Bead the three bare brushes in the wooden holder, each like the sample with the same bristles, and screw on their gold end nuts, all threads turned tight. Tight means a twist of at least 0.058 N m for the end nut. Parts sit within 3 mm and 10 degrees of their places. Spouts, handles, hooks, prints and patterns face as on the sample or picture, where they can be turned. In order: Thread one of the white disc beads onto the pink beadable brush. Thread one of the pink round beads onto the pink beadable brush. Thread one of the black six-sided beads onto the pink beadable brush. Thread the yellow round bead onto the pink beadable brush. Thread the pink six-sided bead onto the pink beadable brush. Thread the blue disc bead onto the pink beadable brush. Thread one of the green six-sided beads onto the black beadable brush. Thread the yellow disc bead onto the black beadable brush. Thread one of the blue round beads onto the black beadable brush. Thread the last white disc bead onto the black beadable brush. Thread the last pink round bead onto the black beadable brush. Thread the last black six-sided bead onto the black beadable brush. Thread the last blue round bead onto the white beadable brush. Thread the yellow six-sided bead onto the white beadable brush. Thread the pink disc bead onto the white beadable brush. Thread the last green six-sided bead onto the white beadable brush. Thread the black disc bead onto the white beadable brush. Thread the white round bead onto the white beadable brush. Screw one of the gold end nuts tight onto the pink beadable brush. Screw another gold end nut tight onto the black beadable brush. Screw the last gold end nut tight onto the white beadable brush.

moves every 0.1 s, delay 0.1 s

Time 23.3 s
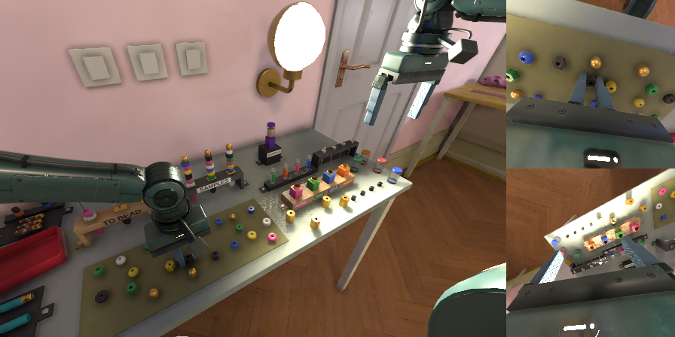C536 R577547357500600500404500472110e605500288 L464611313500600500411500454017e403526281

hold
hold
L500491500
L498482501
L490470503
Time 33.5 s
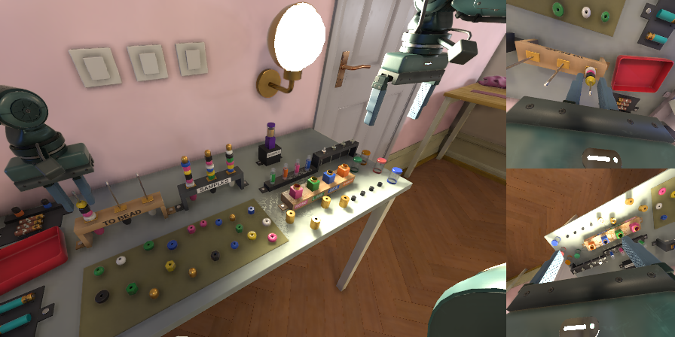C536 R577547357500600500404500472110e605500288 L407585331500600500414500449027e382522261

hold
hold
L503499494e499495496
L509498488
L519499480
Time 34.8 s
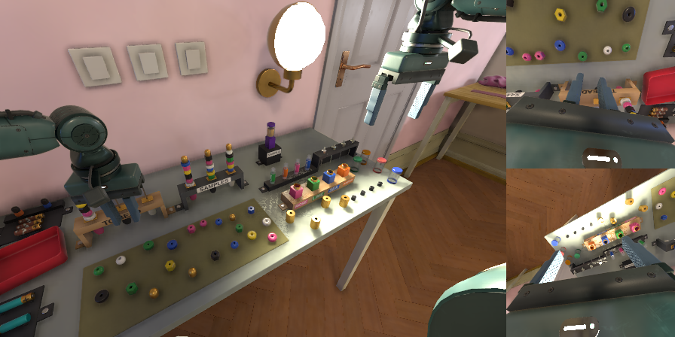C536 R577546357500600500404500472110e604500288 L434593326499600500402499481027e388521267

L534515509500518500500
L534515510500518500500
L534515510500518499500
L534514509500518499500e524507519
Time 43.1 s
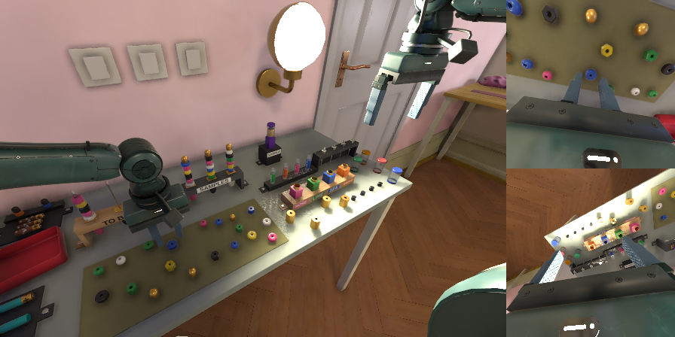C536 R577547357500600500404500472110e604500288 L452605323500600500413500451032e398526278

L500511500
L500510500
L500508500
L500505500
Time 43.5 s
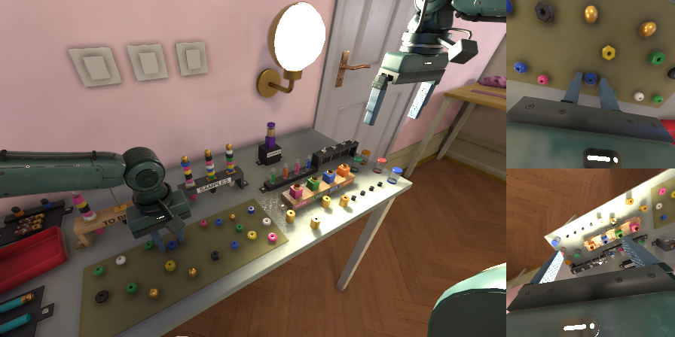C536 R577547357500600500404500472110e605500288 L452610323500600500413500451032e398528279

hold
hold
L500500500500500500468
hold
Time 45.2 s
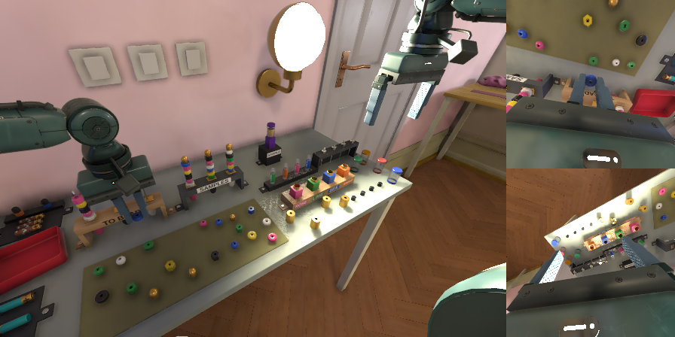C536 R577547357500600500404500472110e605500288 L436587326500600500413500450020e389519268

L457463507e492490485
L455468508e493494488
L455475508500499500500e494496491
L464486506
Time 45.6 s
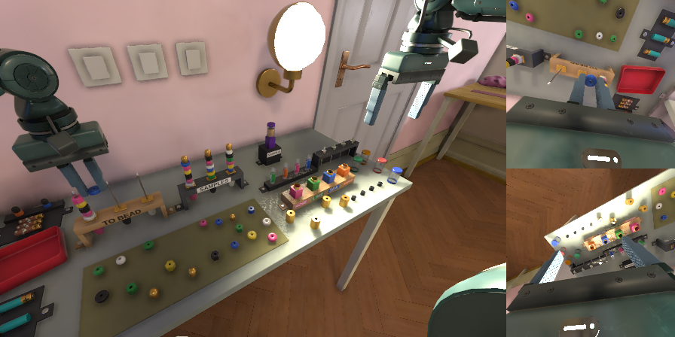C536 R577546357500600500404500472110e604500288 L418571329500600500414501450020e385515261

L475494504
L487499502
hold
L500500500500500501500
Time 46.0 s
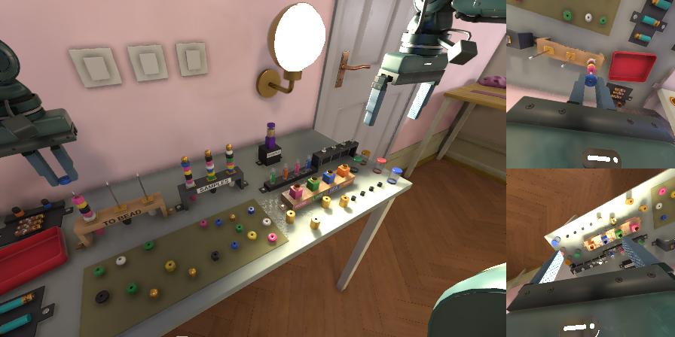C536 R577547357500600500404500472110e605500288 L407568331501600500414501449020e384515260

hold
L500501500
L500506500
L500511500
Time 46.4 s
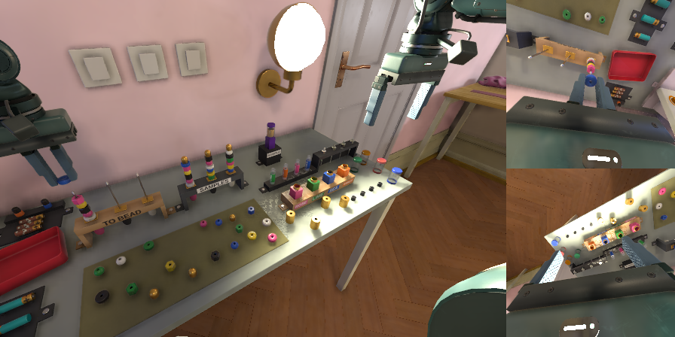C536 R577547357500600500404500472110e605500288 L407568331500600500414500449020e384515260

L500515500
L500515500
L500514500
L499512500
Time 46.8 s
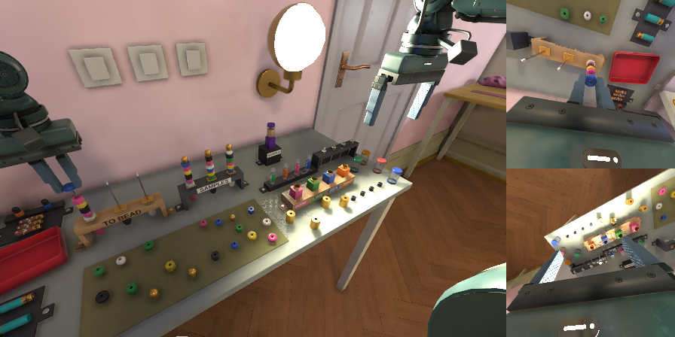C536 R577547357500600500404500472110e605500288 L407573331500600500414500449020e383517260

L499511500
L500510500500500500511
L501507500
hold
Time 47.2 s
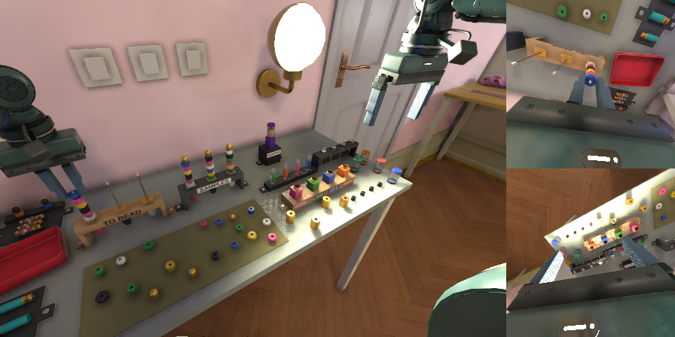C536 R577547357500600500404500472110e605500288 L407578331500600500414500449026e382519260

L500500500
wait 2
L503499495
L508499488
L515499477e493494486
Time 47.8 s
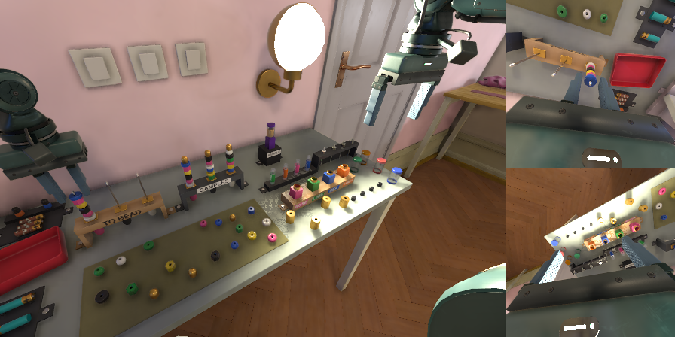C536 R577547357500600500404500472110e605500288 L407579330500600500414500449031e382520260

L522503470500498500496e492494483
L527513468500495500500e493499487
L529525472499493500500e495504494
L530531474499492499500e497506499
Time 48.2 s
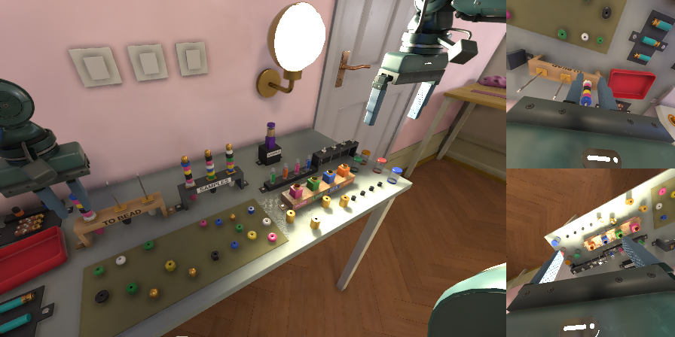C536 R577547357500600500404500472110e604500288 L415580319500600501416500446027e379518254

L530533475500491499500e499506502
L530533476500491500500
L530532476500492500500
L530529477500492499500
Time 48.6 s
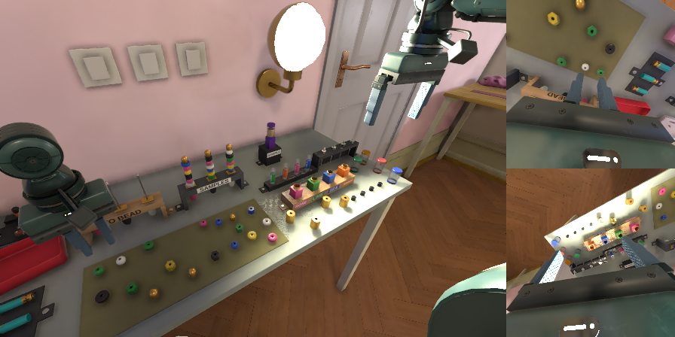C536 R577547357500600500404500472110e605500288 L429595307499600500424500435027e379521256

L528525478500493499500
L521518483500495500500
L514511488
L507505495
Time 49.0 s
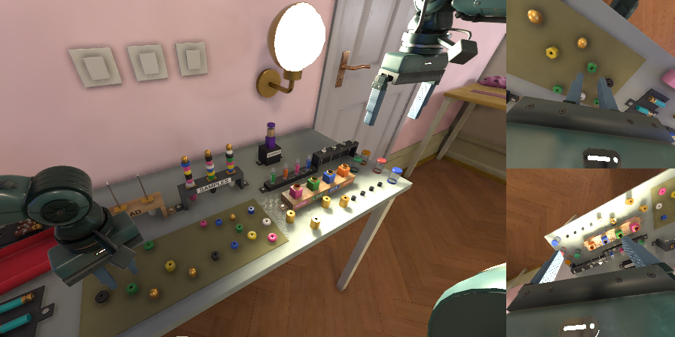C536 R577547357500600500404500472110e605500288 L438604299500600500429500429027e380523259

hold
L500500500
hold
L500500500
L500503500
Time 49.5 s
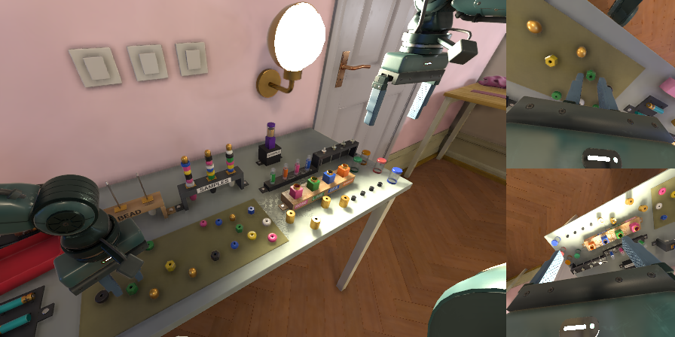C536 R577547357500600500404500472110e605500288 L440605298500600500430500429027e381524260

L500507500
L500510500500501500500
L500511500
L500511500e503502504
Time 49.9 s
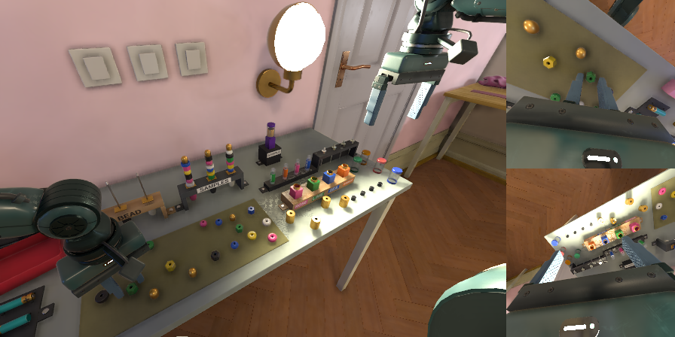C536 R577547357500600500404500472110e605500288 L440608298500600500429500429027e381525261

L500509500
L500505500
hold
hold
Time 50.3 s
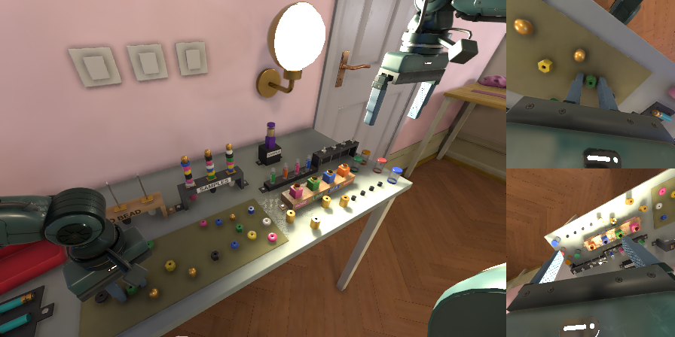C536 R577547357500600500404500472110e605500288 L440611298500600500429500430027e382526262

L500500500500500500473
hold
hold
hold
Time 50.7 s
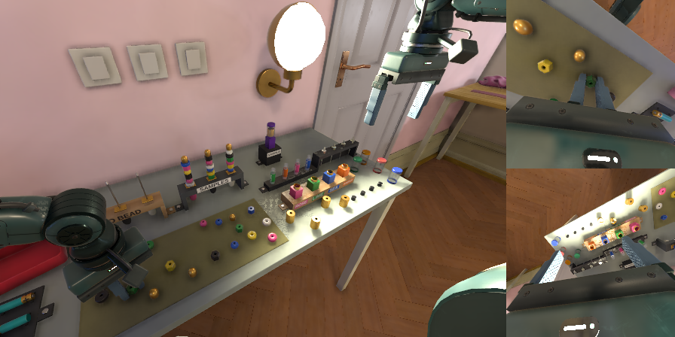C536 R577546357500600500404500472110e605500288 L440611298500600500429500430017e382526262

hold
hold
L500491500
L499481502500501500500
L496468509500503500500
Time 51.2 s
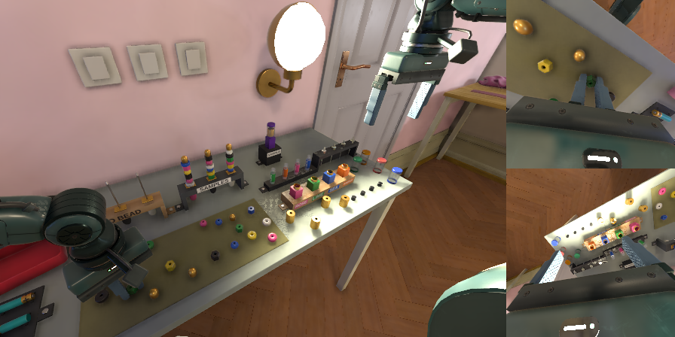C536 R577546357500600500404500472110e605500288 L440610298500600500429500430017e382525262

L491460517499505500500
L486457526499506500500
L482458533500506500500
L481460537500507500500e507487503
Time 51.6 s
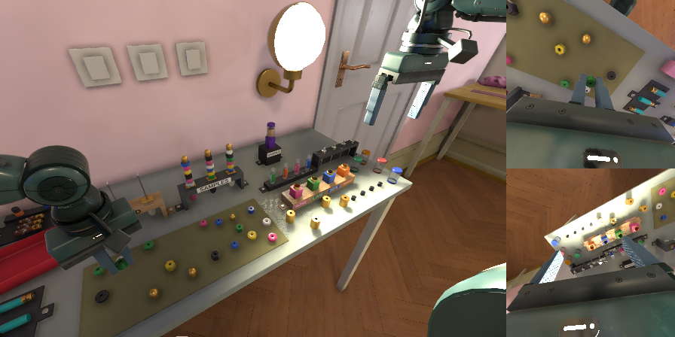C536 R577546357500600500404500472110e604500288 L437595304500600500425500434017e381520259

L481461538500507500500e510487507
L481462538500507500500e511489509
L480462538500507500500
L479468539500507501500
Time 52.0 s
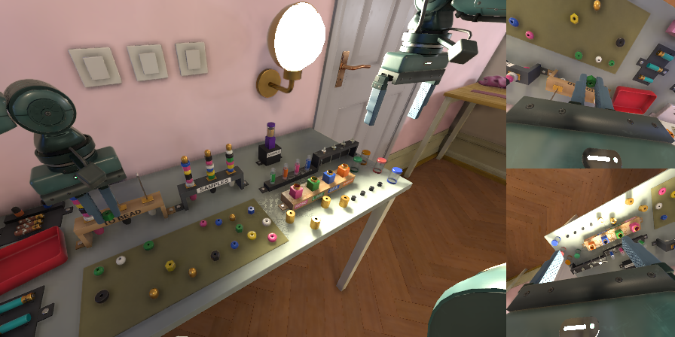C536 R577547357500600500404500472110e605500288 L429579320500600499419500442017e384515261

L480476539501506501500
L483486532501504500500
L488494523
L494499512
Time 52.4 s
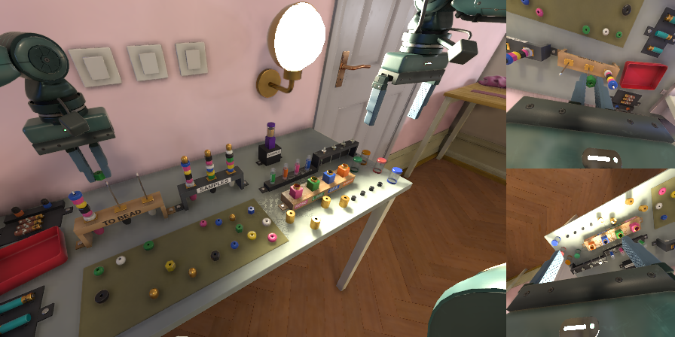C536 R577547357500600500404500472110e605500288 L422568336500600500414500449017e391515267

L498501504
hold
hold
L500506500
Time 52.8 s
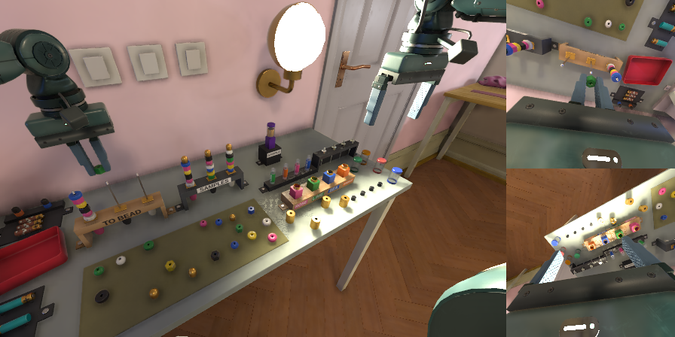C536 R577547357500600500404500472110e605500288 L420568339500600500414500449017e392515269

L500512500
L499516500e499503501
L500515500
L500514500
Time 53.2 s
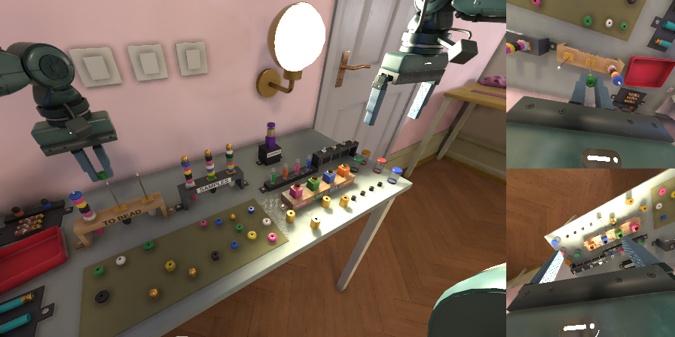C536 R577547357500600500404500472110e605500288 L420573339500600500414500449017e392517269

L500516500
L500524500
L500532500
L499536500
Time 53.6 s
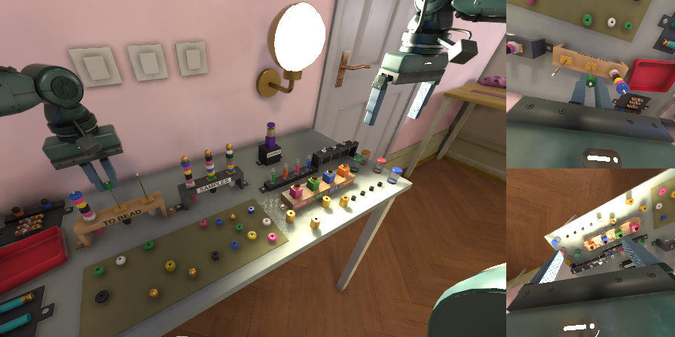C536 R577547357500600500404500472110e605500288 L420581339500600500414500449017e391519270

L499535500e499513504
L500527500
L501517500500500500510
L500508500
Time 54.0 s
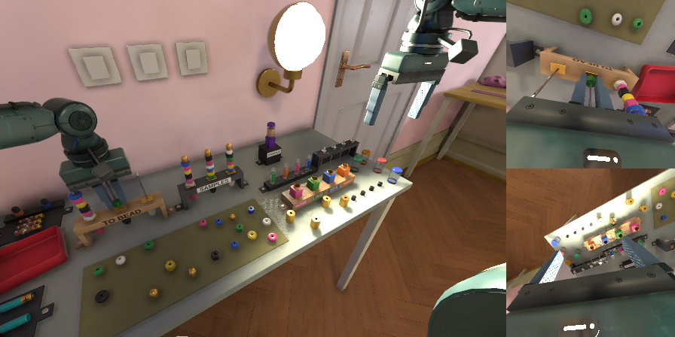C536 R577546357500600500404500472110e605500288 L420593339500600500414500449017e390525271

hold
hold
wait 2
L504499494
L510498487
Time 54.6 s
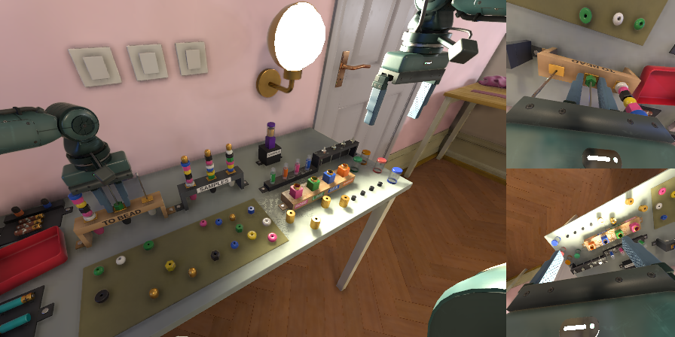C536 R577546357500600500404500472110e604500288 L420595339500600500414500449027e390526271

L521498478
L531498474500500501505
L542501482e508493506
L551505493500501500500e520495518
